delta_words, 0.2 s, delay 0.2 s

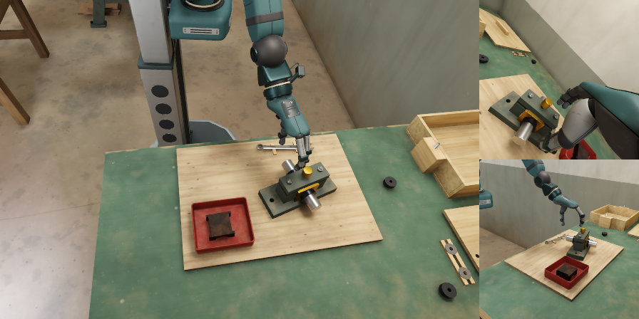R 163 574 429, 8 98 -18, 39 -20 -90, 74, tips 15 3 124, 21 91 126, 4 93 125. Base. Camera 725, 5 82 57, 100 -7 0

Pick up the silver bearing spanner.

R right 5 down 36 away 71 tipnear 6 ccw 3 tipright 3 close 33t500518500i500485500m500481500 B500500500
